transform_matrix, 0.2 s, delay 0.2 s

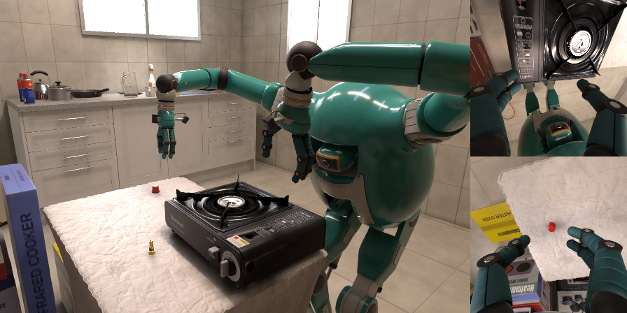R 469 -472 890, 10 -2 -100, 18 98 0, 59, tips 0 -38 146, 12 38 146, -12 37 147. L 449 70 971, -7 -27 -96, -2 -96 27, 92, tips 0 55 145, 12 -55 147, -12 -54 147. Camera 999 571 1190, -61 -75 -27, -77 63 0
right matrix: -0.979 0.183 0.096 0.469 0.182 0.983 -0.018 -0.472 -0.097 0.000 -0.995 0.890; gripper: 0.059; thumb: 0.000 -0.038 0.146; index: 0.012 0.038 0.146; middle: -0.012 0.037 0.147
left matrix: 0.997 -0.022 -0.073 0.449 -0.041 -0.962 -0.270 0.070 -0.064 0.272 -0.960 0.971; gripper: 0.092; thumb: 0.000 0.055 0.145; index: 0.012 -0.055 0.147; middle: -0.012 -0.054 0.147

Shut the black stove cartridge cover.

done
